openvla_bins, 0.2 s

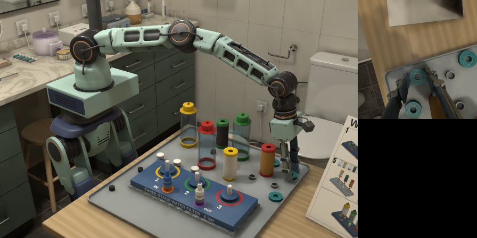R 351 159 1323, 18 92 34, -62 38 -69, 40. Base. Camera 794, -2 -88 -47

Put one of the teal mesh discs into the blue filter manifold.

127 116 122 128 128 128 67 128 128 128
